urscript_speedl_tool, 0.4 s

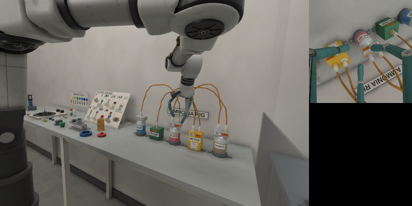R 139 172 734, -2 88 48, -17 -48 86, 52, tips 0 -33 199, 28 17 199, -28 17 199. Base. Camera 358, 0 14 99, 100 -3 0

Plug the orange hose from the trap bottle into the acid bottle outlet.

speedl(in_tool([0.055, -0.041, -0.106, 0.00, 0.00, 0.00]), a=5)
rq_move(177)
set_thumb([0.000, 0.000, 0.000])
set_index([0.000, 0.000, 0.000])
set_middle([0.000, 0.000, 0.000])
set_base([0.000, 0.000, 0.000])
